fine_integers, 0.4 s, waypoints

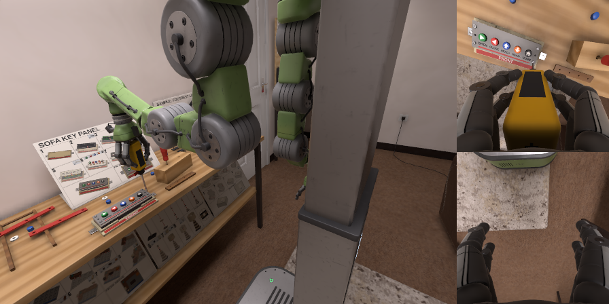R 66 -422 610, 0 0 -100, 100 -1 0, 126, tips 18 -74 147, 18 74 147, -18 74 147, -18 -74 147. L 532 183 1006, 0 0 -100, 30 -95 0, 32, tips 19 24 146, 18 -24 146, -18 -26 146, -18 26 145. Base. Camera -181 475 1330, 60 -68 -43, -78 -62 -9
6567,-42232,60998,22279,22136,-93,12610,1842,-7386,14666,1842,7368,14672,-1842,7369,14672,-1842,-7368,14672,53196,18250,100632,31025,4746,-78,3167,1862,2360,14566,1842,-2408,14578,-1842,-2556,14572,-1842,2578,14547,0,0,0

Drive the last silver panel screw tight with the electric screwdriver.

6554,-42246,60962,22274,22130,-100,12610,1842,-7381,14669,1842,7362,14675,-1842,7362,14675,-1842,-7362,14675,56876,18301,101033,31145,3039,-243,1667,1749,-107,13583,2142,1122,12973,-1542,1168,12845,-1542,-1204,12827,0,10,1
